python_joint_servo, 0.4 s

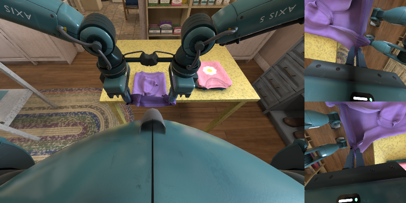R joints 124 28 -120 125 -70 58 172, 336 -68 959, 0 10 -99, 100 2 0, 7. L joints 128 30 -125 127 -68 56 172, 333 86 959, 0 -10 -100, -100 -1 0, 7. Torso joints 365. Base. Head 0 56. Camera 100 0 1280, 56 0 -83, 0 -100 0
right.servo_j([2.167, 0.487, -2.094, 2.174, -1.217, 1.020, 3.010])
right.gripper.move(0.007)
left.servo_j([2.239, 0.515, -2.174, 2.209, -1.184, 0.980, 2.994])
left.gripper.move(0.007)
torso.move(0.365)
base.move(0.000, 0.000, 0.000)
head.move(0.002, 0.979)

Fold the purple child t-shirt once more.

right.servo_j([2.176, 0.491, -2.091, 2.172, -1.202, 1.022, 3.005])
right.gripper.move(0.005)
left.servo_j([2.243, 0.523, -2.166, 2.207, -1.172, 0.988, 2.979])
left.gripper.move(0.006)
